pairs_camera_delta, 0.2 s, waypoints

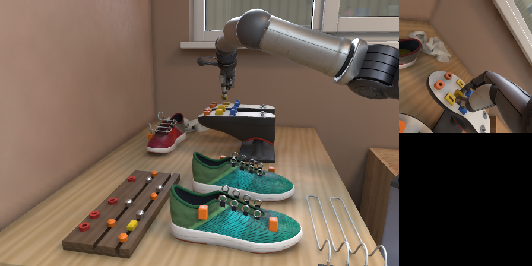R 91 -138 1198, 0 96 27, 20 -26 94, 2, tips 13 30 104, 14 50 105, 6 38 53, -8 35 47. Base. Camera 382, 0 -96 -27

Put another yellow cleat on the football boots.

position x=+0 y=+10 z=+1 rotation rx=+0.0 ry=+2.4 rz=+0.6 grip=-2 thumb thumb_x=+1 thumb_y=+10 thumb_z=-4 index index_x=+1 index_y=-10 index_z=-4 middle middle_x=+0 middle_y=-1 middle_z=+1 ring ring_x=+0 ring_y=+0 ring_z=+1 | base forward=+0 left=+0 turn_left=+0.0
